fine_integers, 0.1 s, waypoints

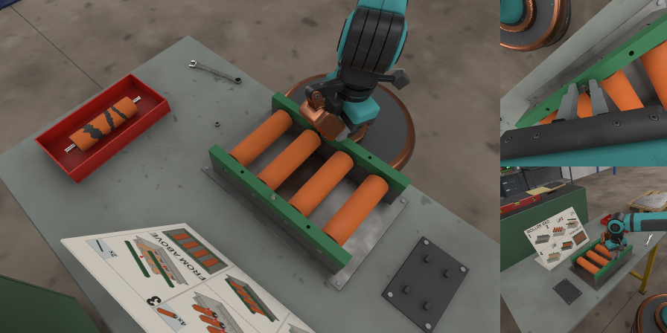R 414 256 104, 0 0 -100, 20 98 0, 20. Camera 784 497 650, -27 -43 -86, -83 55 -2
41377,25639,10431,3107,31238,-6,1982

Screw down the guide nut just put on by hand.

41338,25630,10481,-6567,30708,2,1982
